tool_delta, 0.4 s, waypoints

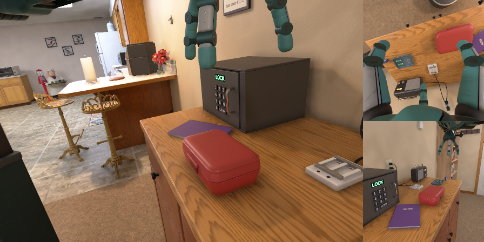R 61 17 304, 0 100 0, 43 0 90, 148, tips 0 -84 153, 73 42 153, -73 42 153. Camera 338, -4 36 93, 99 12 0

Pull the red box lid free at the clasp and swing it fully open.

R511509520500489490474t500515500i486492500m514492500
